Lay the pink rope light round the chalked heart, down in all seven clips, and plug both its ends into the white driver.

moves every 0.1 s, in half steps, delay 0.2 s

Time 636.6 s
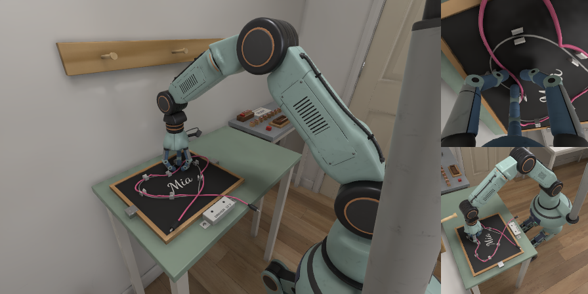C530 R465614413499600500505500400020t500481646i516509646m485509646e526510370

Rt500504500i496498500
Rt500505500i496498500m503497500
Rt500505500i496497500m504498500
Rt500505500i496497500m504498500
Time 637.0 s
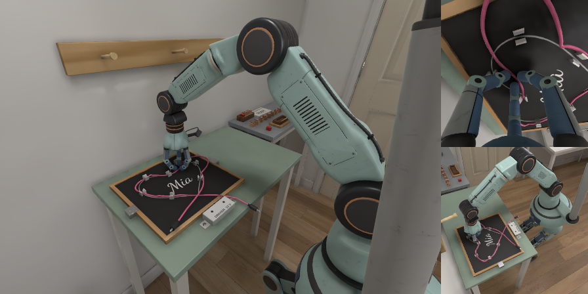C530 R465614413499600501505501400012t500484647i511507647m489507646e526510370

Rt500505500i496497500m504498500
Rt500505500i496498500m504498500
Rt500505500i495497500m504498500
Rt500506500i495497500m505497500
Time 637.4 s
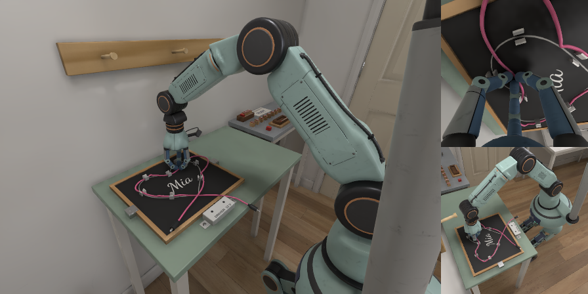C530 R465614413500600501505501400004t500489647i508504647m492504647e526510370

Rt500507499i494497499m506497499
Rt500507499i493497499m507497499
Rt500508498i492497498
Rt500512494i484492491m515492491
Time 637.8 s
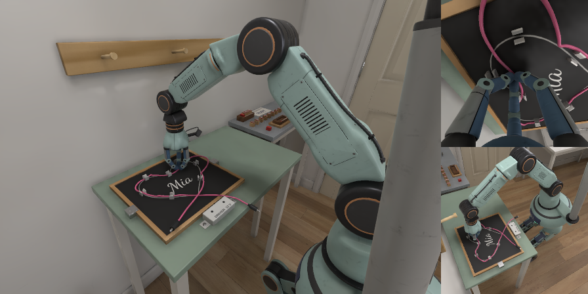C530 R466614413500600500505500400000t500492648i507503649m494503649e526510370

Rt500522486i472485479m527485479
Rt500529479i464480467m535481467
Rm535481468
Rt500528481
hold
Rt500527482i465481469m534480469
R500510500t500518488i474486479m524486479
R500506500t500500496i494498492m504497492
R500502500t500487499i509506497m489506498
R500498500t500484500i512508498m487508499
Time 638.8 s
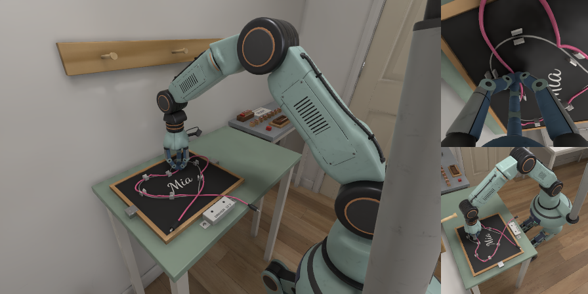C530 R466614413500600500505500400000t500494647i507503648m494503648e527510370

R500492500t500484501i512508501m487508501
R500492500t500493501i507504501m493504501
R500492500t500499500m498501500
R500490500t500502500
